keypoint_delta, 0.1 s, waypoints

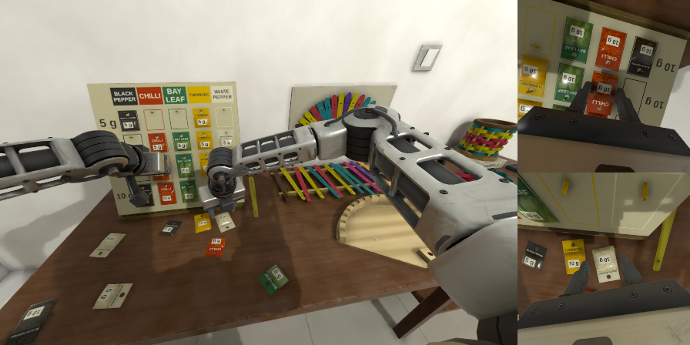R -111 379 387, -16 94 30, 89 0 46, 53. L -293 261 425, -12 64 76, -99 0 -16, 45. Base. Camera 420, 0 53 85, 100 0 0

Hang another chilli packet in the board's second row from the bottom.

R500510499496499500504498504 L499501507504502499495502498 B500500500
